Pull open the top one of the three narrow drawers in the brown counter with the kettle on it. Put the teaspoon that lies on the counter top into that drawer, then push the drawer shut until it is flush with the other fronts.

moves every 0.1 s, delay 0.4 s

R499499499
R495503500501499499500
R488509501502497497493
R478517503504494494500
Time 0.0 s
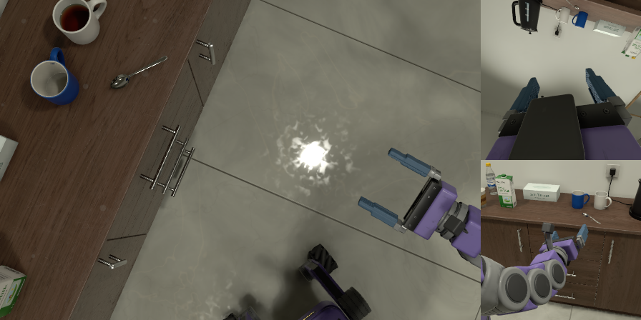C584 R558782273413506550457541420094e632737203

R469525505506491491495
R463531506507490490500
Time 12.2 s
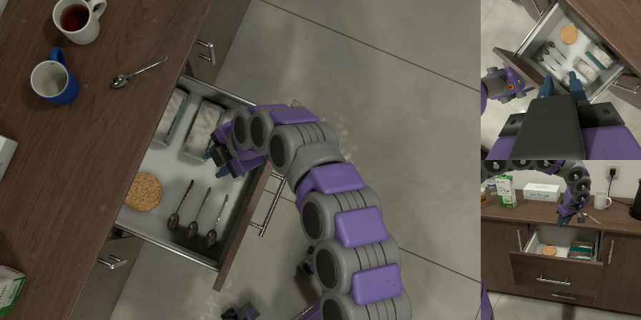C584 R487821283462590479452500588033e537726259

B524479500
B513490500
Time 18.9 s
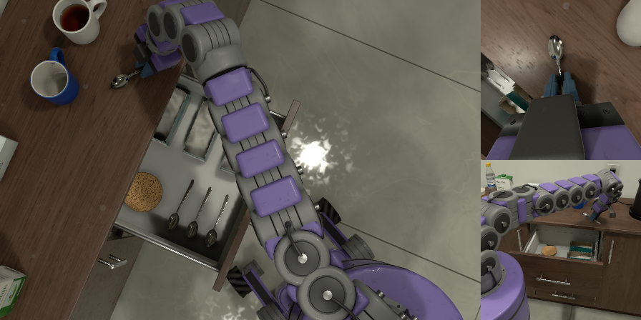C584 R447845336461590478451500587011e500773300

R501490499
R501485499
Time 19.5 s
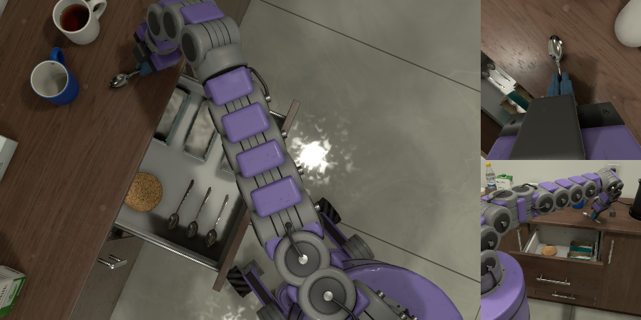C584 R447843336461590478451500587006e500772300

R502493499
R501496498
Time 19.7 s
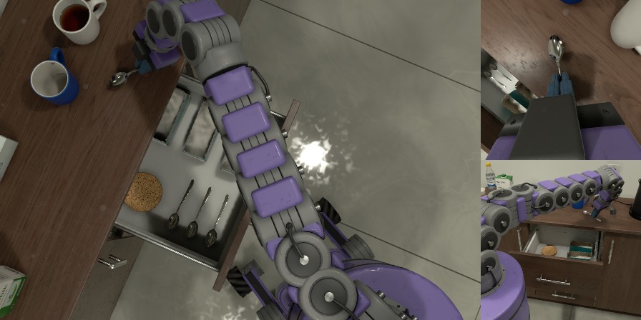C584 R447840336461590479451500587006e500769300

hold
hold
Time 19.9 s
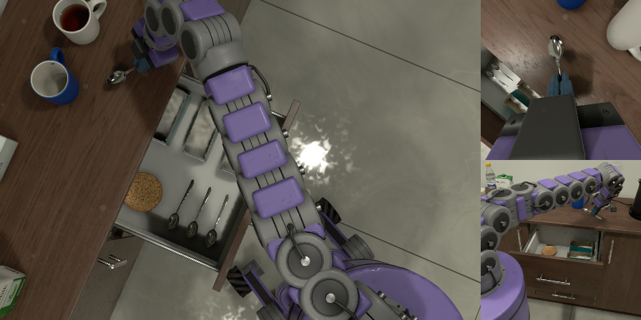C584 R447837336461590479451500587006e500767300

hold
hold
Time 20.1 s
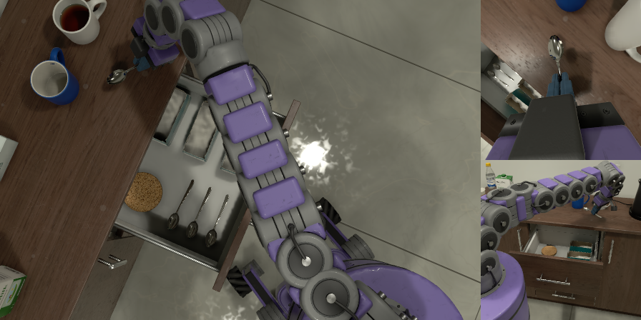C584 R447835336461590479451500587006e500766300

hold
hold
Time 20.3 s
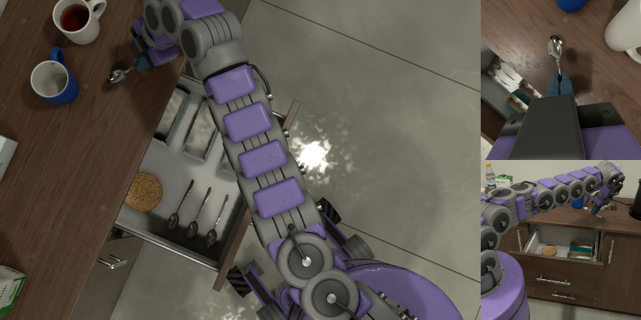C584 R447835336461590478451500587006e500766300

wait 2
R503498495501502500500
R506497489501504500500e498479486
R508495484502505500500e499477480
R510497482502506499500
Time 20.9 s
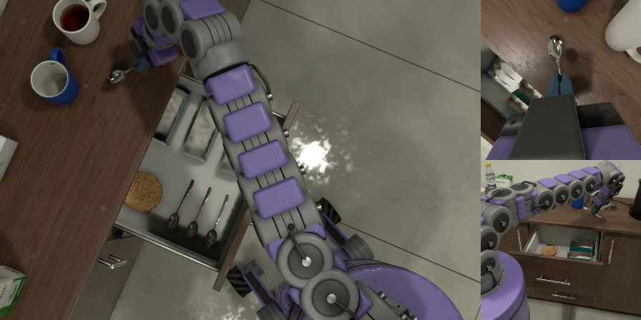C584 R447835336461590478451500587006e500766300

R510497480502507499500
R510496480501507499500
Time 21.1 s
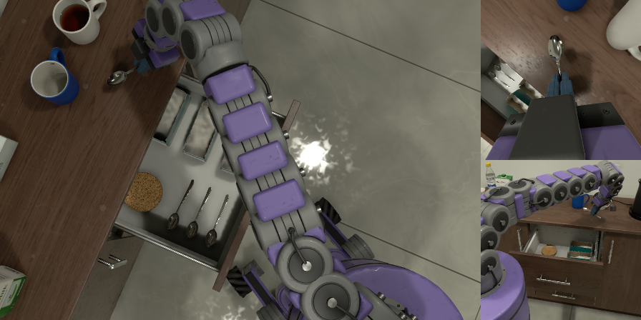C584 R447835334461590479453500588006e500764299

R512497477501507499500
R513497475502508500500
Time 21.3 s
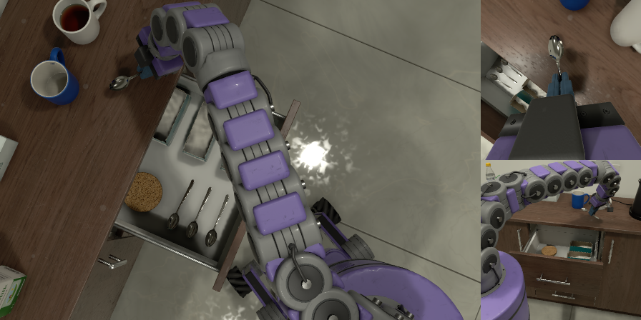C584 R449835331459590483457498590006e500757294

R513496473502509500500
R514497472501509500500
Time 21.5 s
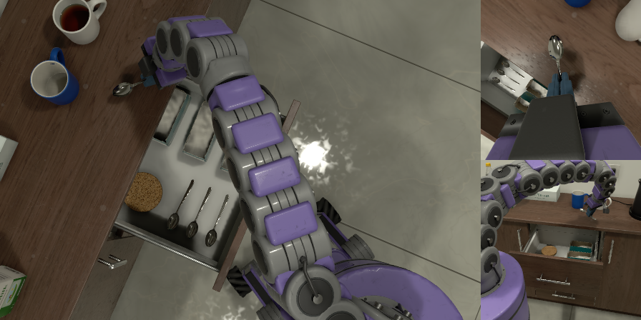C584 R451835326459590486462497593006e503750291

R515497471501510500500
R516496470502511500500
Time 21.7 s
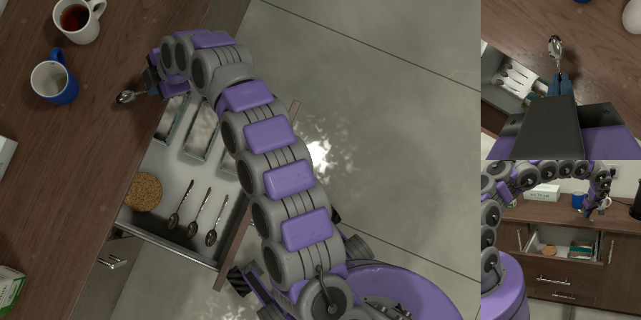C584 R454835321459591490467496594006e507744288

R517496466502512499500e516484483
R518496462502512499500e512484479
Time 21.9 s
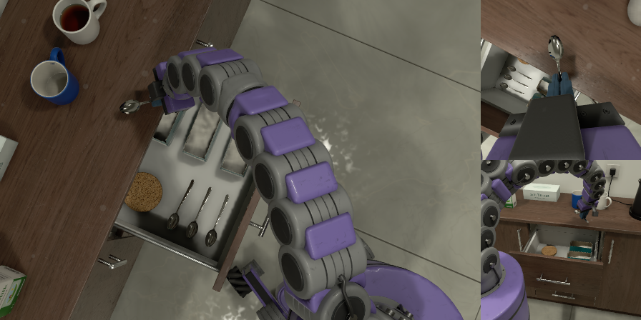C584 R456834315458591495474494596006e512739285

R516496458503513500500
R519500456502515500500
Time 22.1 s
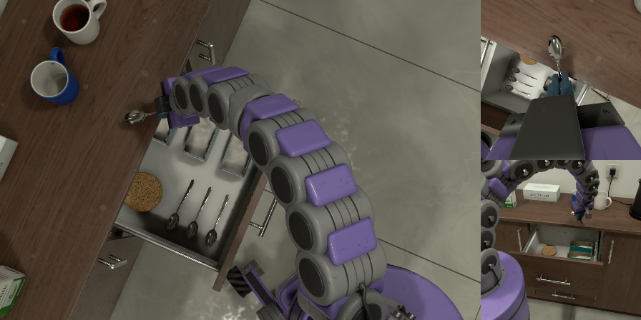C584 R459834308458591500482492598006e517734282

R517506458503517500500
R513518464503519500500
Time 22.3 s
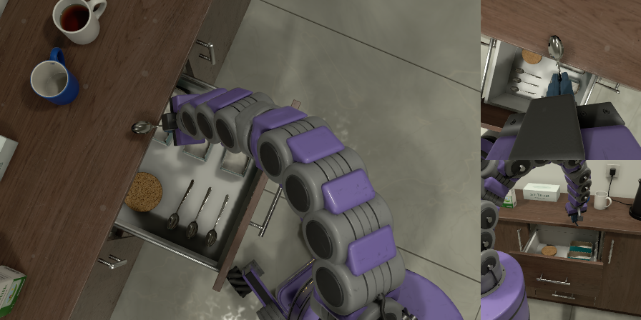C584 R463833300458591506492490599006e521730278

R506528475504519499500
R500535489504517499500
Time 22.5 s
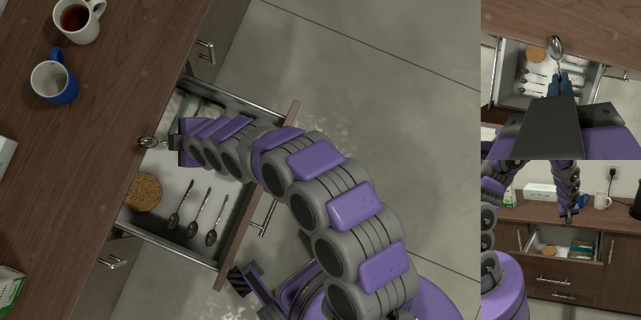C584 R467833291459590513502487599006e521725272

R494538499504516500500
R492539504504514500500
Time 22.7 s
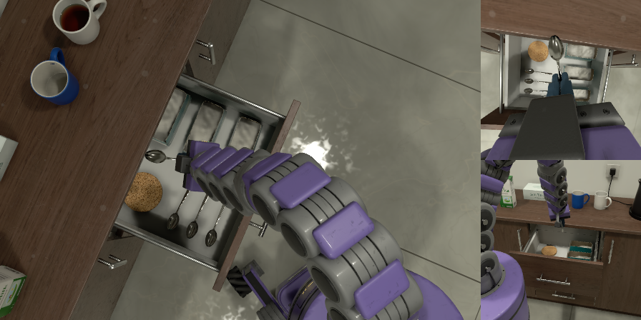C584 R471835282461590520516485598006e517723263

R490538506504512500500
R488537507503511500500
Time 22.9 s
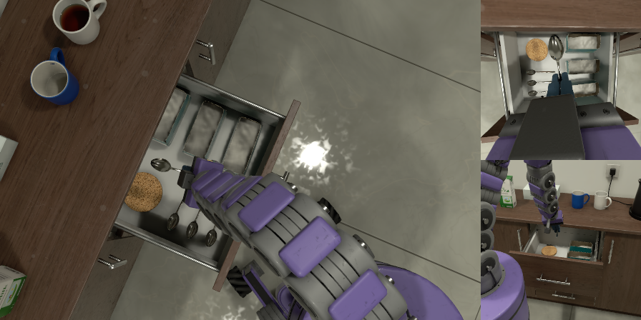C584 R472842278465590528529482594006e509726256

R488537506502508500500e473541501
R488535505502504501500
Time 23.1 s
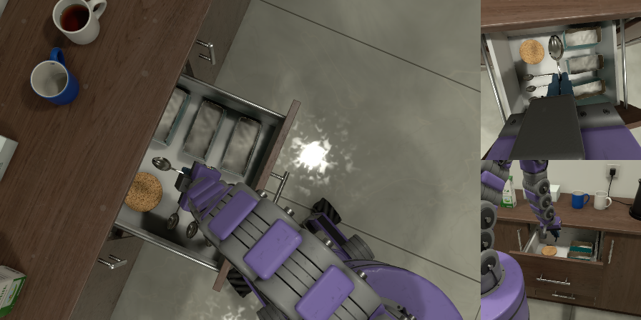C584 R470852278469589534540480589006e499734253

R487534506501502501500
R486533506
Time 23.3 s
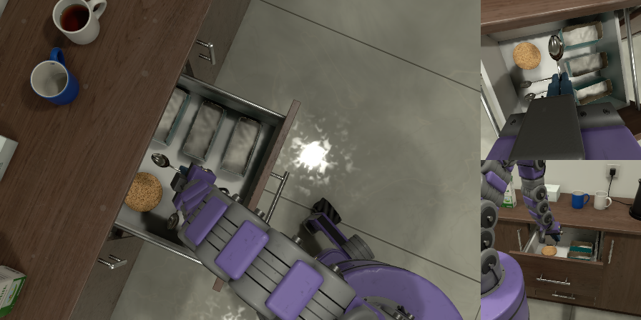C584 R468860280473588539548477585006e491743251

R484532507
R485532507
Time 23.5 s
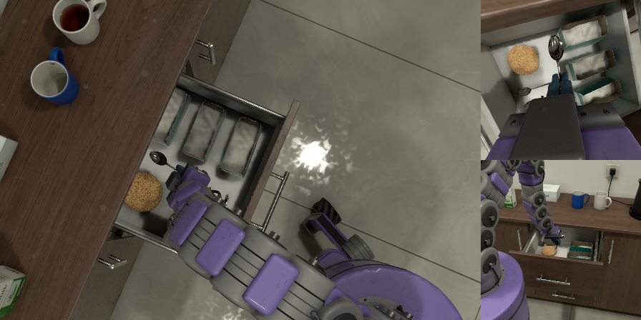C584 R465869281476588542552476582006e485752250

R486529506
R488526505
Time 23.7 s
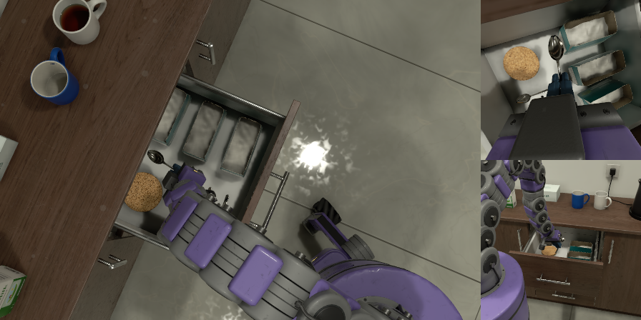C584 R462877282476587542553475581006e481760251

R491520503
R493513502
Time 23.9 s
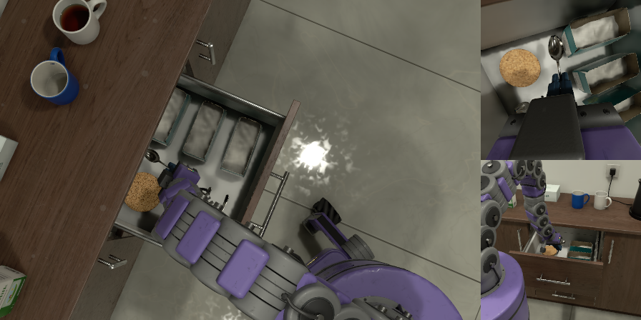C584 R459884284476587543554475581006e477767252

R496507501
hold
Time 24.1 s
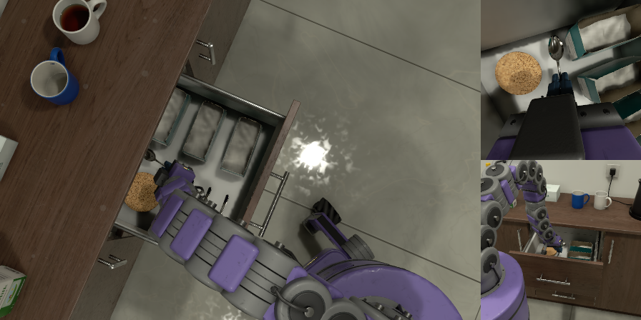C584 R456891285476587543553475581006e475775252

hold
hold
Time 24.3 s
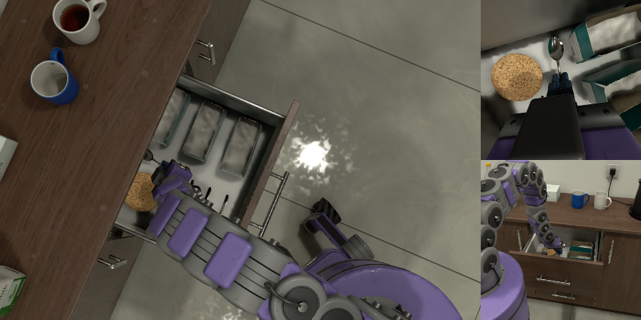C584 R454894286476587543553475581006e474780253

hold
hold
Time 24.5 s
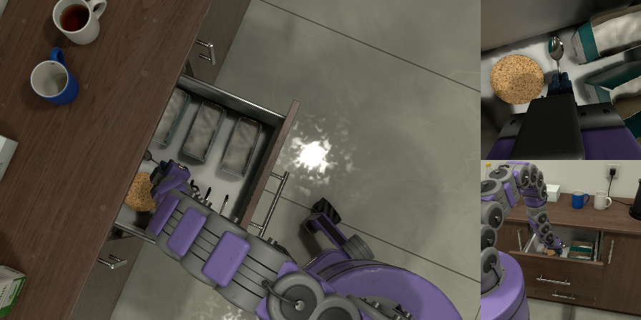C584 R453896286476587543553475581006e473782253

hold
R501498501
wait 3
R500500500
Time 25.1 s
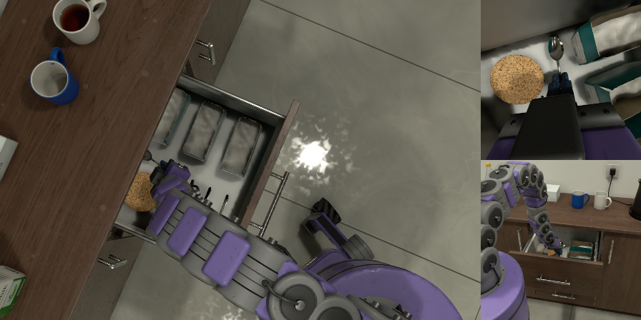C584 R453896286476587542553475581006e473782253

R499502501
R498503501
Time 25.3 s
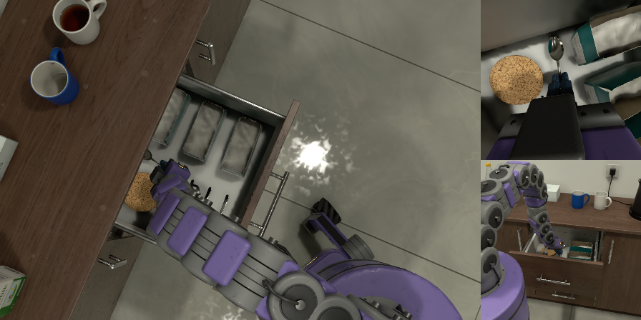C584 R453896287476587542553475581006e473782253

R498503501
R497502501
R497502502500500501500
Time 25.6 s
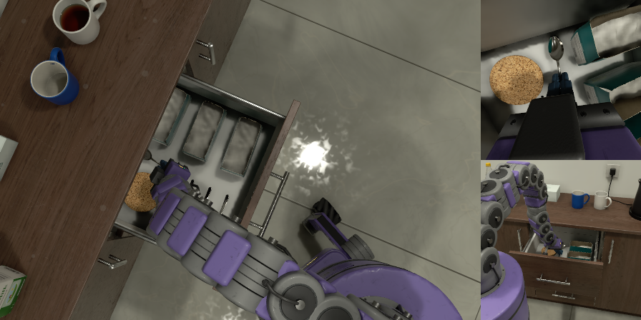C584 R453896287476587542553475581006e473782253

R498502501
R500503500
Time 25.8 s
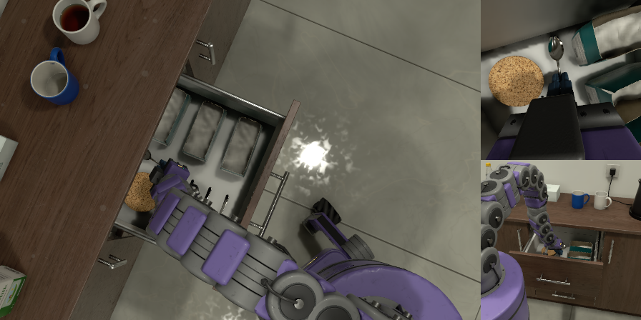C584 R452897287476587542553475581006e473783253

R501502500
R501502500
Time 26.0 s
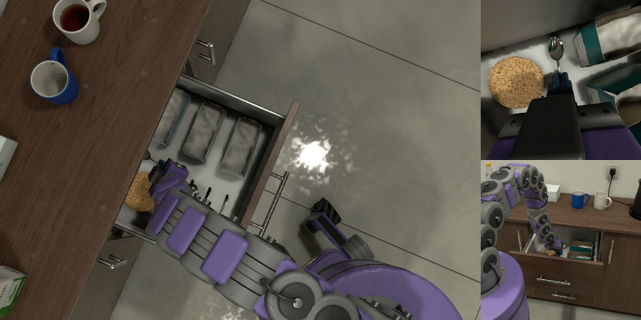C584 R451898287476587542553475581006e472784253

R501502500
R501502500
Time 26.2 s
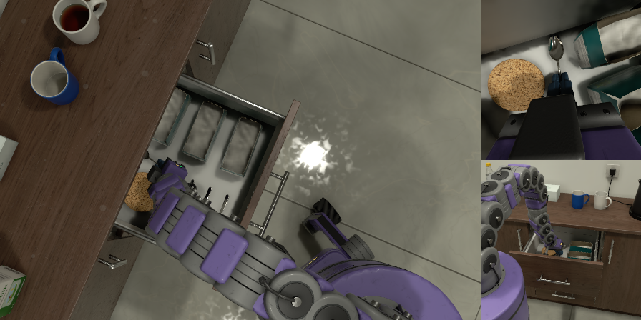C584 R451899287475587542553476581006e472785254

R501499500
hold
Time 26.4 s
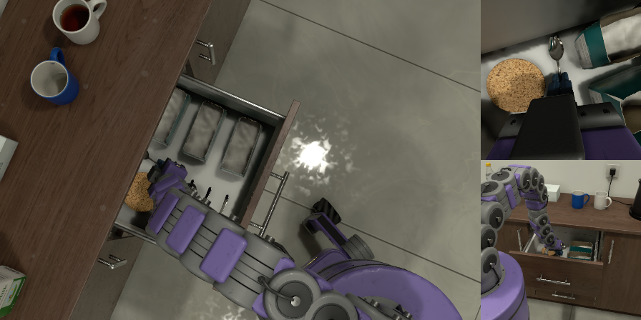C584 R451900287475587542553476581006e472786254

hold
hold
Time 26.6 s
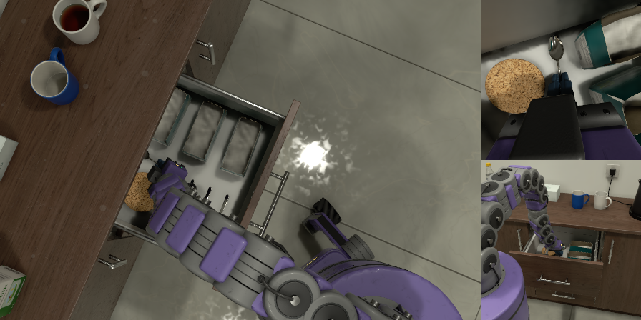C584 R451901288475587542553476581006e472786254

hold
hold
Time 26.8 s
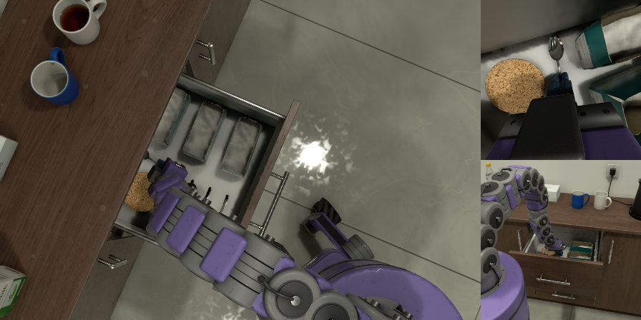C584 R451901288475587542553476581006e472786254

R501498499
R501497499500500500513
R501497500
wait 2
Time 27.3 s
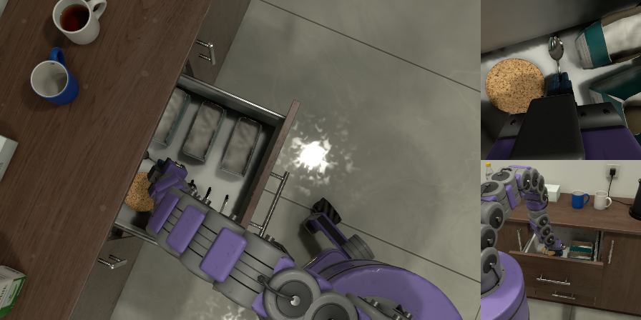C584 R451901288475587542553476581006e472786254

hold
hold
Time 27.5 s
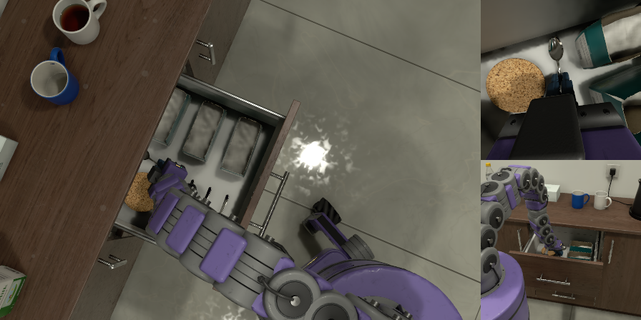C584 R451900287475587542553476581013e472786254

R505490498
R509481497
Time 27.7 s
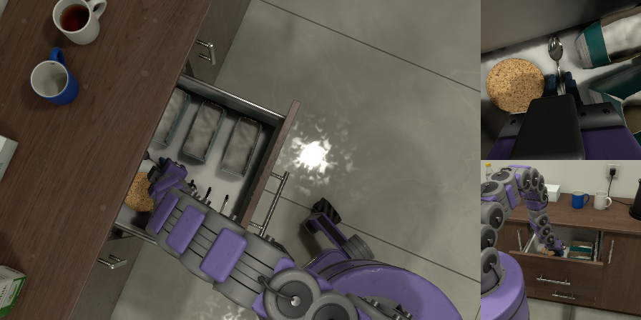C584 R451900287475587542553476581019e472786254

R513471495
R517464493
R520457492
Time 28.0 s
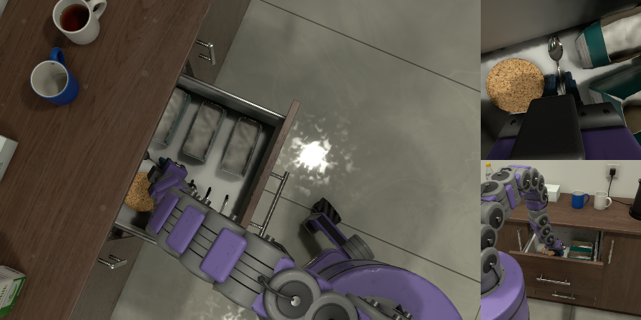C584 R451900287475587542553476581019e472786254

R522453492
R522452492
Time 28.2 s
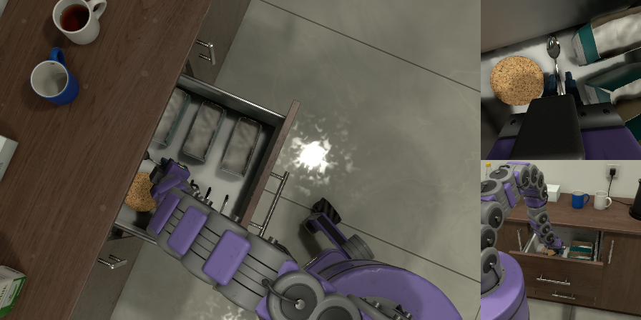C584 R453895286475587542553476581019e473782254

R522452492499501500500
R520451493496503502500
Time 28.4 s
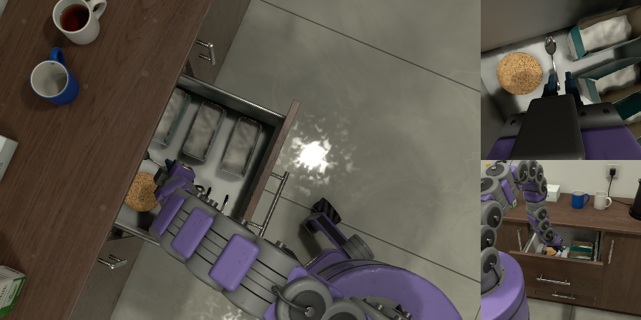C584 R457887285475587542553476581019e476774253

R520451492492505504500
R520451492490505505500
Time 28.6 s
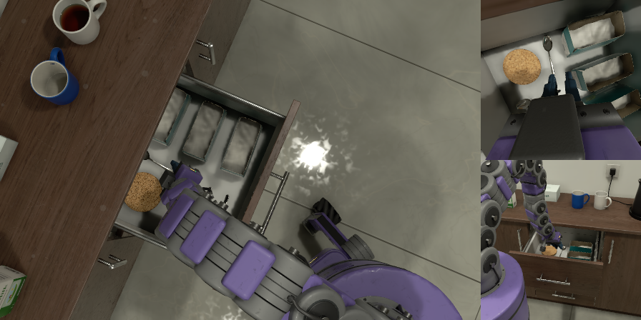C584 R462876283474587542553476581019e479764252

R522453492489505506500
R529458497488506507500
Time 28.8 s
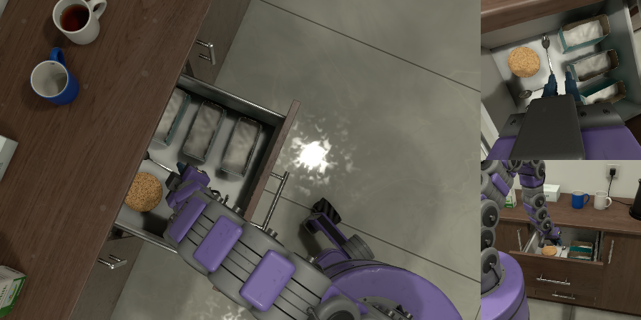C584 R466866280474587541554478581019e484754251

R538467499486507507500
R547480502486507508500
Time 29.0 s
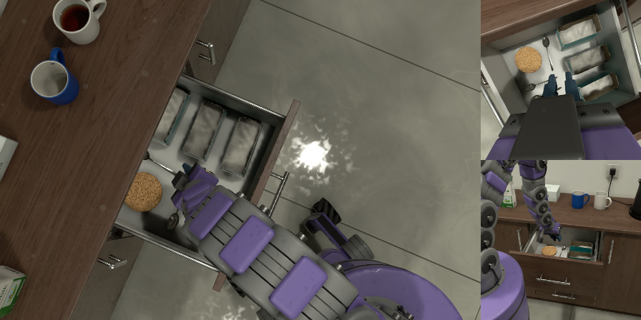C584 R470855279472589537558485580019e492743252

R551491505487506508500
R553498508488506507500
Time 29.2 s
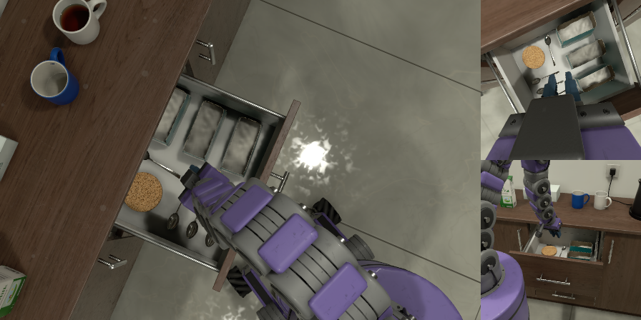C584 R475845277469590531562495578019e503732255

R553501508489505506500
R553502506488505506500
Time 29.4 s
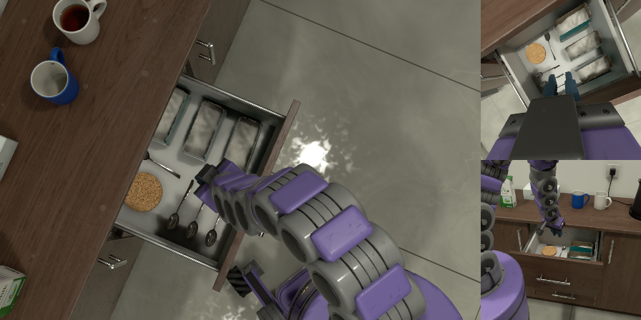C584 R483839277465591523566506575019e519725260

R553502506488505506500
R550502505489505506500
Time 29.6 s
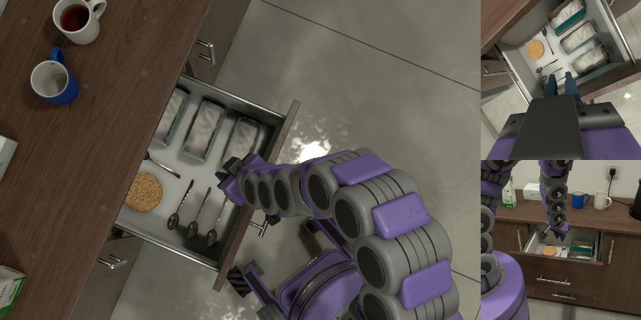C584 R494838278460590517568517571019e537725267

R546504505490505506500
R537511505492504504500
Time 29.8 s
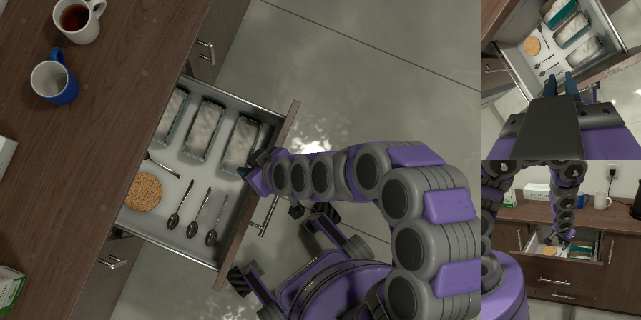C584 R505839280456589511570526566019e555728271

R526519504494503502500
R514525500496501501500
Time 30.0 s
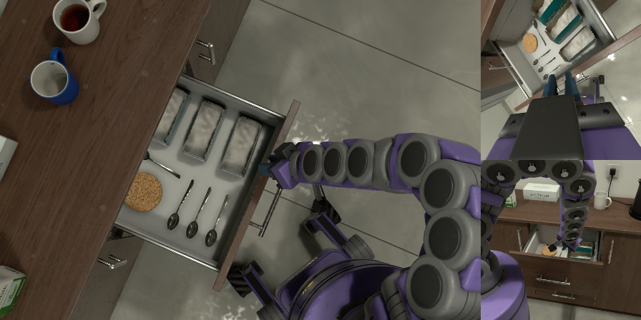C584 R516839282452588505571535561019e571730273

R506527499
R502529499
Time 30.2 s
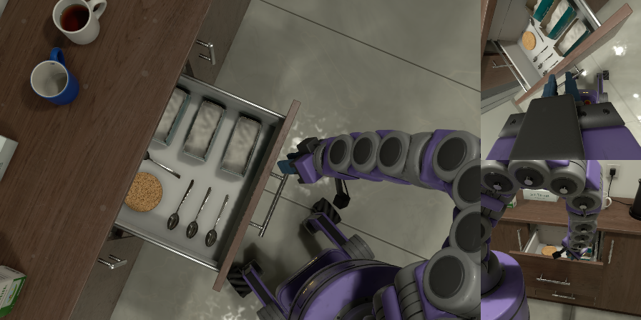C584 R525840284448586501571542556019e585734273

R500529499
R498526500
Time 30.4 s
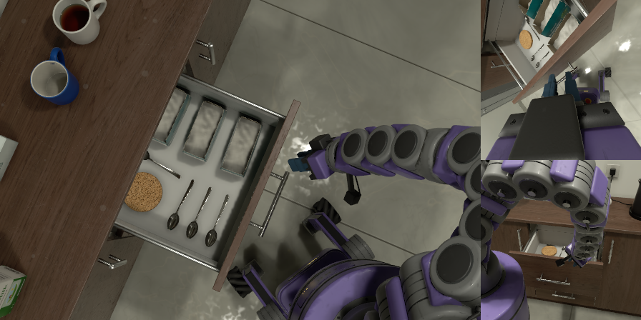C584 R530846284447585498571546553019e591739275

R495522501
R489513504
